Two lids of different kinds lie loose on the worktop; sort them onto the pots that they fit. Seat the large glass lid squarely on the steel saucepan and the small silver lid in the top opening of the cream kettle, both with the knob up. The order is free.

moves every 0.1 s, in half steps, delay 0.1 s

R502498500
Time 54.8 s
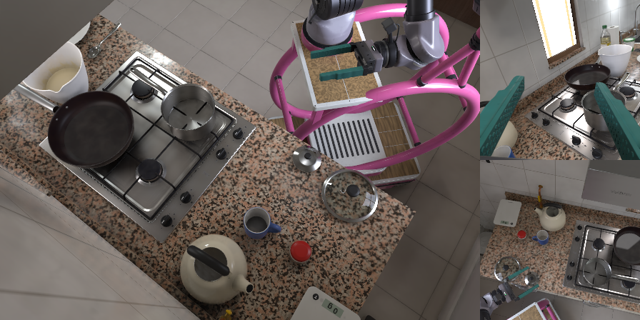C568 R542686388401507486489530595080e581613462

R503510497501500498500
R505528495503498495500
R510552489506494492500
R513574485510492489500
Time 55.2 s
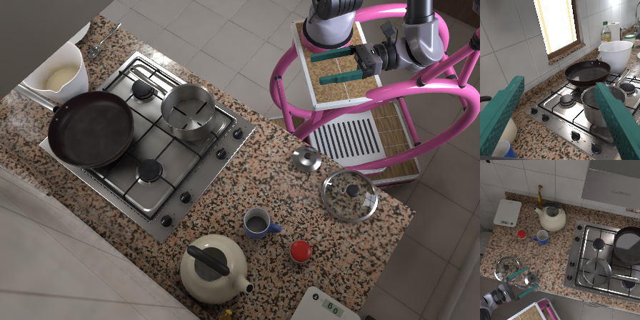C568 R543690387402510485488529595080e582613460

R516592480513492486500
R518602479515492484500
R518606479515490484500
R519608477516490482500
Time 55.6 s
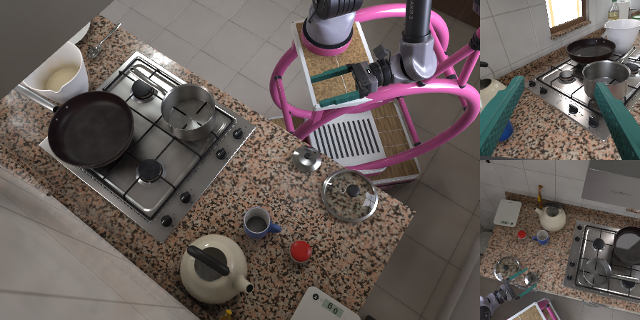C568 R546710383404520481485521597080e585617449

R517608477516490482500
R520608479514490482500
R518606479514490482500
R520606479514490482500
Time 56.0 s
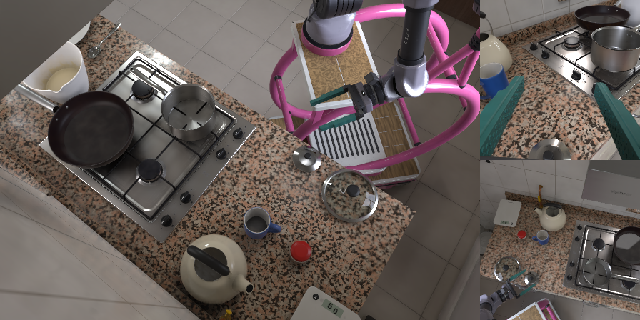C568 R549733378409534477480512597080e588624433

R518606479516490482500
R520606481516490482500e505546435
R518600481515490484500
R519590483511490485500
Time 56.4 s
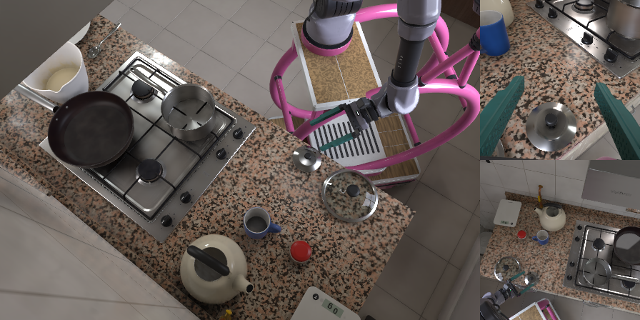C568 R553756373416548476474504597080e589633418

R513570486509492487500
R510550491508494490500
R505528497
R502510500
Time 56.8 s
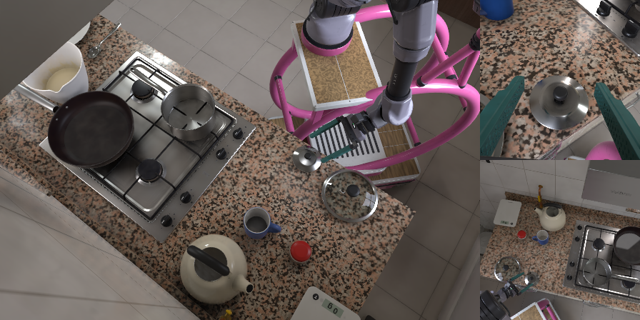C568 R555770371421555475470500595080e588641408

hold
hold
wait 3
R502496501
hold
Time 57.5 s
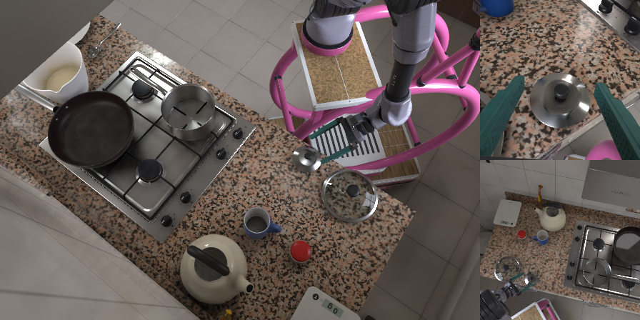C568 R555771371421556475470500595080e588642407

hold
R500500502500500500468
R496510501
R490522500
R484534500
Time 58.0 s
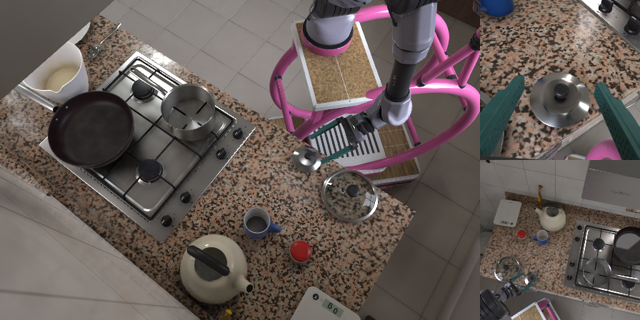C568 R555771371421556475469500595080e588642407

R482538500
R484534500
R485526497
R485520497
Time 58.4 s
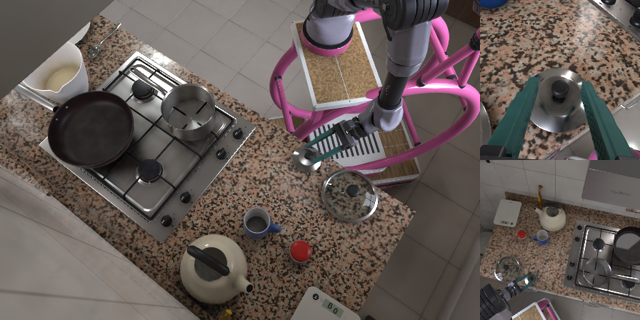C568 R552778370421556475470500595048e588648401

R487516497
R494508499
R498502500
hold
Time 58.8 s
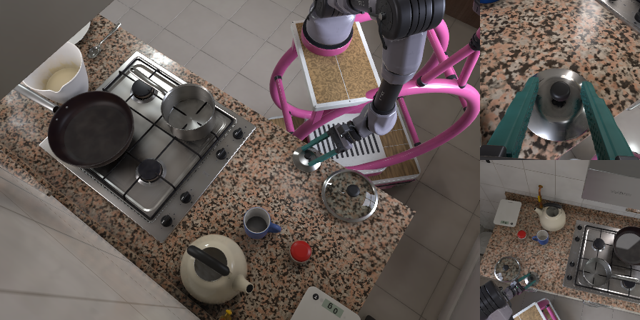C568 R549783370421556475470500595048e587652398

R500498502500500500460
R502498501500500500460
R502498501500500500460
hold
R500498502500500500477
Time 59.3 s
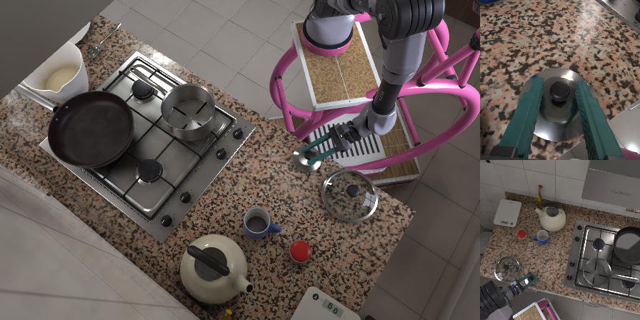C568 R549783370421556475470500595036e587652398

hold
hold
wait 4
R502480501
R502458501
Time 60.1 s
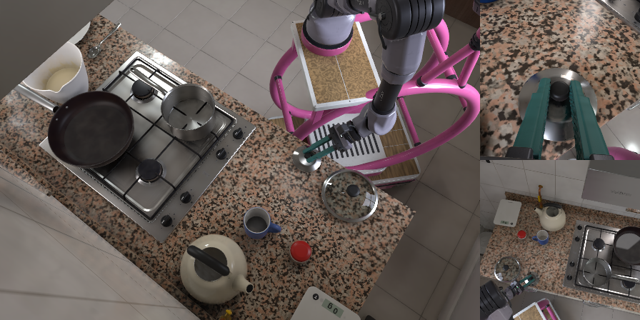C568 R549782370421556475470500595021e587652398

R500432502
R498414499
R488404484500496500500
R473410467500492500500
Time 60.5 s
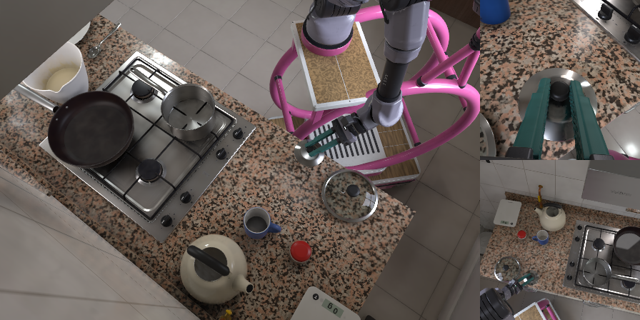C568 R549770369421556475469500595021e585641408

R452432446500488502500
R439456428499484502500
R433472418498482500500
R432478416500480500500
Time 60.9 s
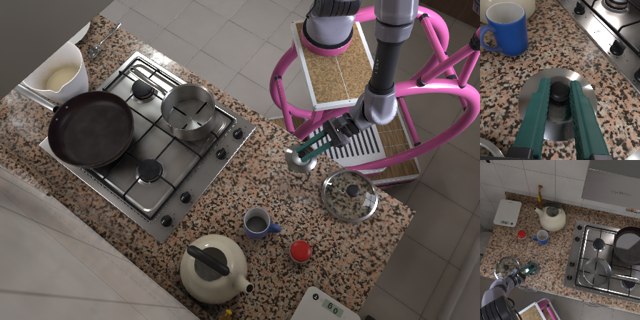C568 R540756359423556469462500592021e578632418

R430480416500480500500
R431480418498480500500
R433478418498480500500
R433480418500480500500
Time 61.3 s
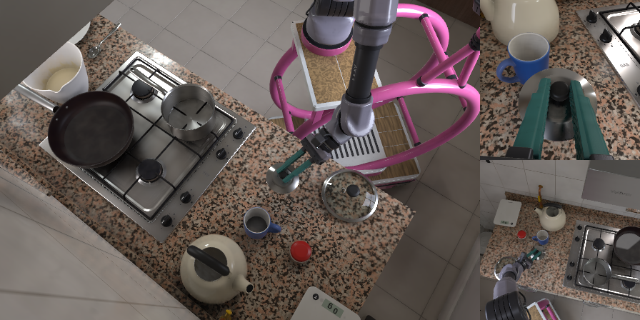C568 R524751341428556458450500586021e569632417

R432480416500480500500
R432480416498480500500
R433480418498480499500
R433482420500480498500
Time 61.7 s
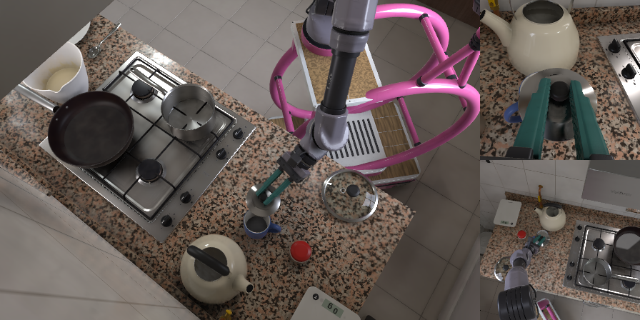C568 R510747323435556449438499578021e560635415

R438480424500480500500
R447484435498482500500
R461486450498488500500
R475492467500492500500
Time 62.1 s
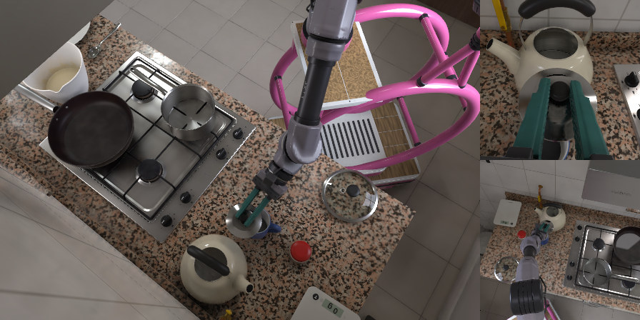C568 R495744306443556440427500569021e551640412

R489492482
hold
hold
hold
hold
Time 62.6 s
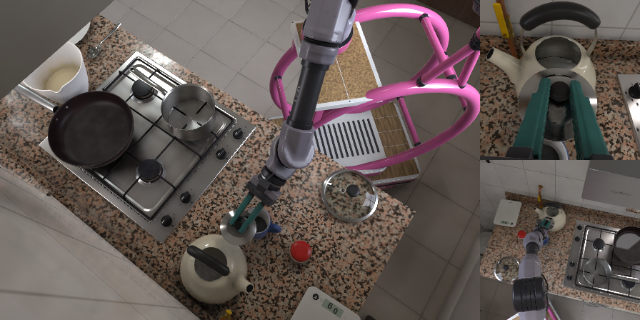C568 R492743302444556439426499567021e549642410

hold
hold
R504498501
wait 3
R491504490501500498500
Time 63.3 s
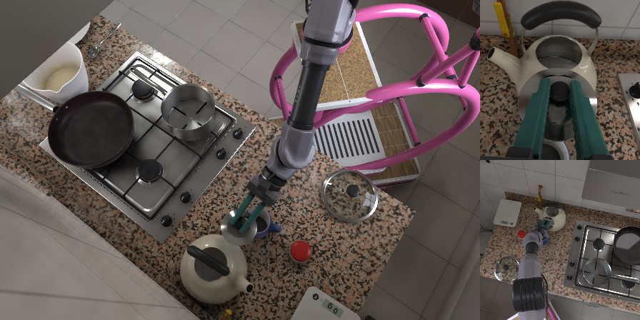C568 R493743302444556439426499567021e549642410

R480510476505500495500
R465518459508500492500
R460520446510500491500e484548461
R458518444508500492500
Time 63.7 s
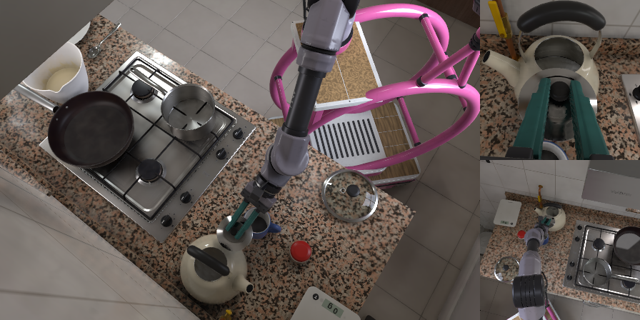C568 R490745299446559440426500567021e549646406

R459514448506500492500
R458510453
R459508457501498498500
R469502464502498500500
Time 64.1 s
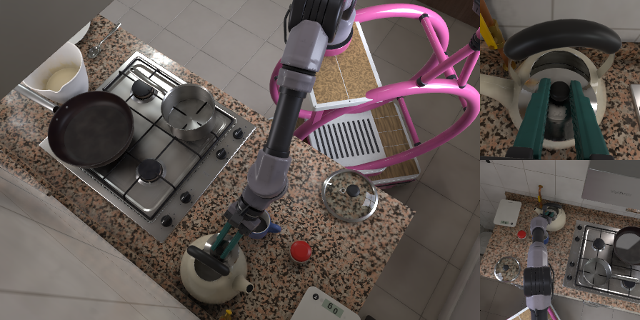C568 R479750286450566444426500567021e538657400

R477502473
R487500482
R494502491
R498498499496500501500
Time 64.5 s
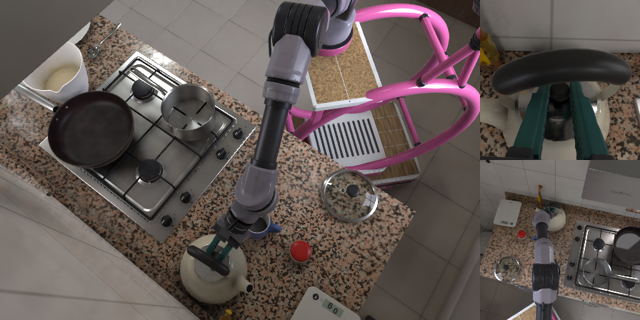C568 R473751279450567445426500567021e531665398

R500500500495500503500
R502500501492500508500
R503504503488500511500e545494483
R505502503488500511500
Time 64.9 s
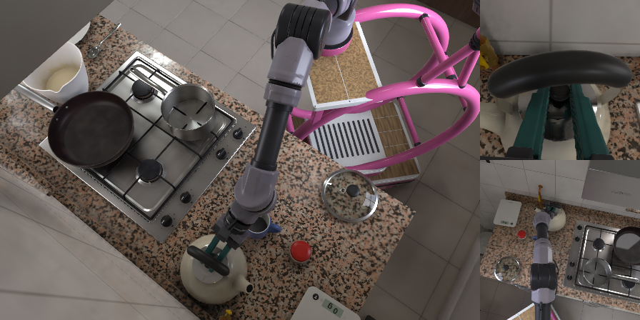C568 R473752279449565443426500567021e534665396

R505502505490500509500
R505502505e539502484
R503502505e520502491
Re505502497
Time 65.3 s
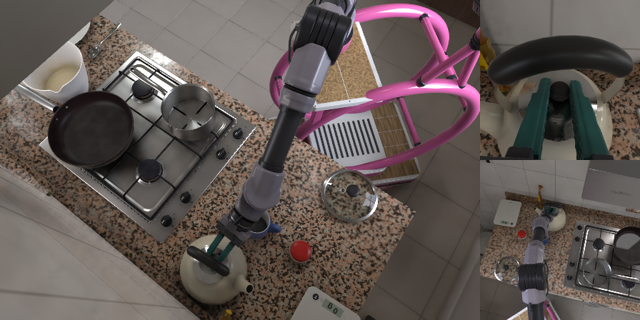C568 R473753279445556438425500566021e544665393

hold
R503502503500500500500
hold
hold
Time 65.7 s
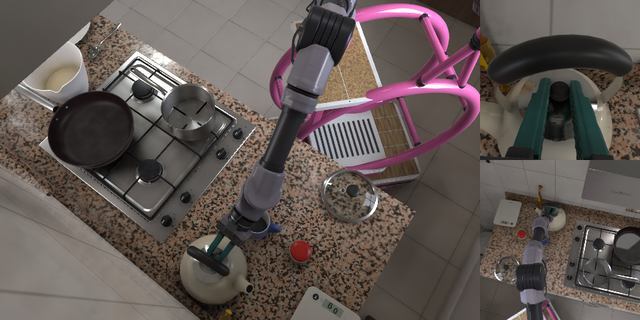C568 R473753279445556438425500567021e545665393

R502496501500500500500
hold
hold
hold
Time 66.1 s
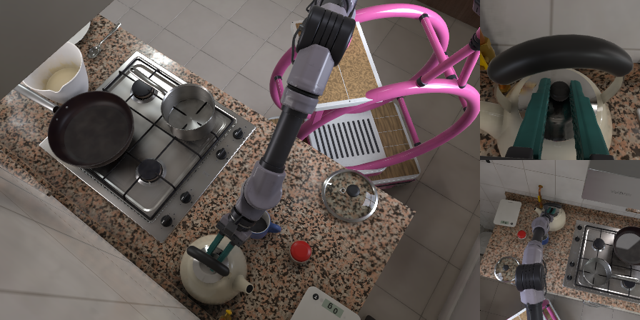C568 R473753279445556438425500567021e545665393

R500496502500500500515
hold
hold
hold
R503496503
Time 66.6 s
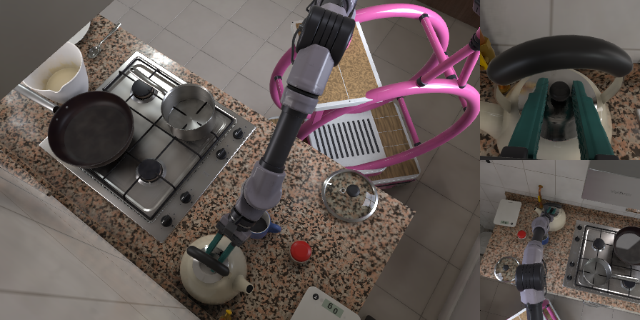C568 R473753279445556438425500566027e544665393

R512492514
R523486525
R537474540
R548464554
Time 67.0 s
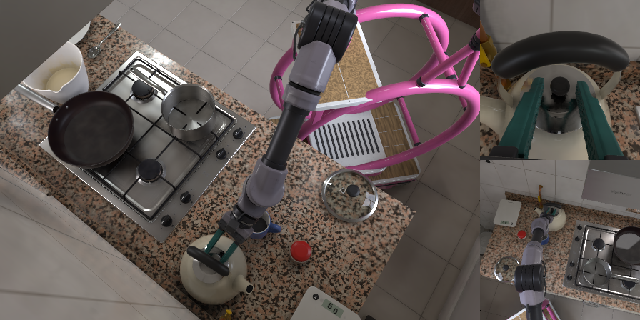C568 R475752282445556438425500566036e546662394

R559456566
R567458570501500498500
R577472570503498497500
R587490563507496496536
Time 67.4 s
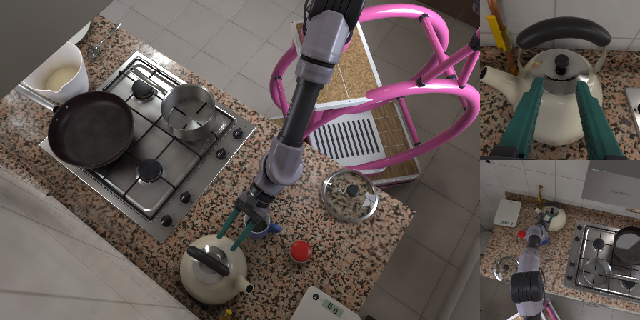C568 R485745292445556438425500566036e550647404

R596508555511494493500
R598520548511494493500
R597528544513494493500
R599530544513492493500
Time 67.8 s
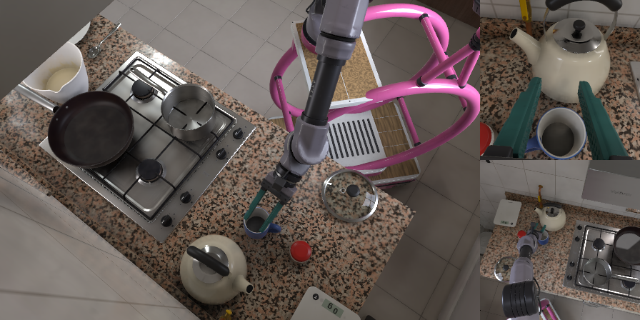C568 R504744304449561439423499564042e558638412

R599530544512492491500
R598530546512492491500
R597528544513492493500
R599528544513492493500
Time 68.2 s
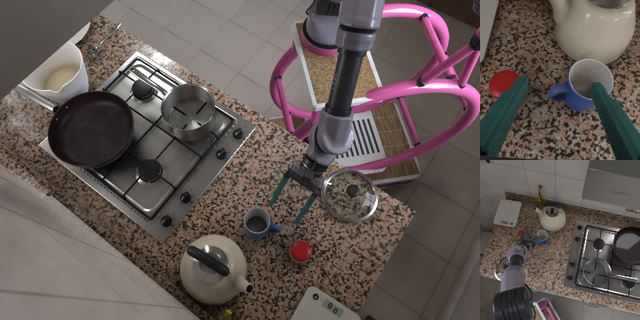C568 R527751315457569442419499559072e564634415

R599528544513492493500e537490509
R598528546512492491500e535492510
R600530546510492491500
R597528544511492493500
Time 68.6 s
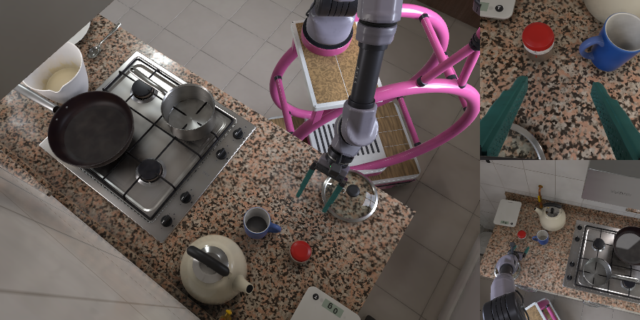C568 R548758324464576446415498553072e572632418

R599528544513492493500
R597528544512492491500
R590526542510492491500
R581522538509494494500
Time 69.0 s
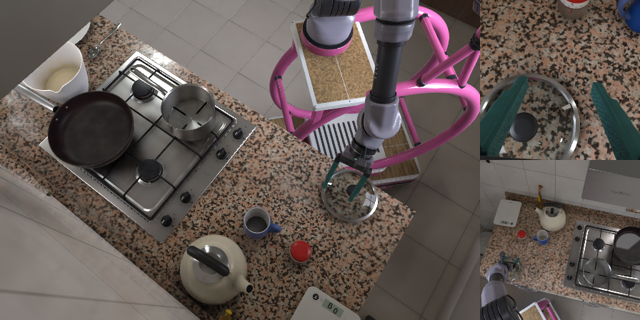C568 R569764333472582451412499548072e577631419

R560516528507496496500
R544512520507496496500
R523506511
hold
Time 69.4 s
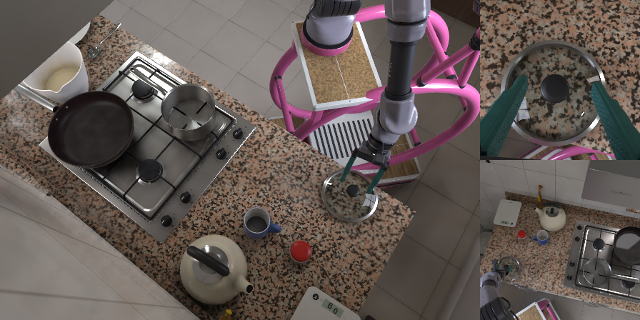C568 R582768339477586454411500545072e581632418

R502500501
hold
R500500502500500500494
R500512500
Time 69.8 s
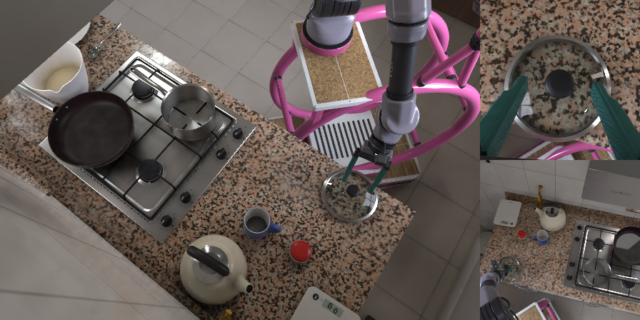C568 R583769339477586455411500545072e581632418

R499528496
R496538493
R496536491
R496532493
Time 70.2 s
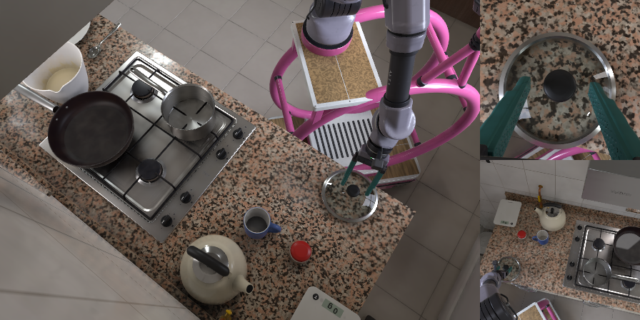C568 R583775338477587455411500545066e582635414

R498528492
R499518494
hold
R500498502
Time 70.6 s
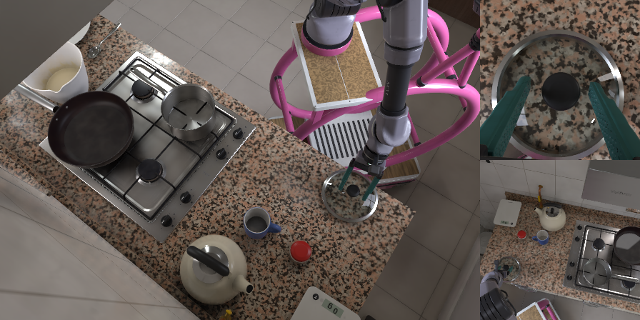C568 R582780336477586455410500545066e582639409

R500498502500500500460
R500498502500500500460
R500498502500500500460
hold
R500498502500500500460
R500498502500500500490
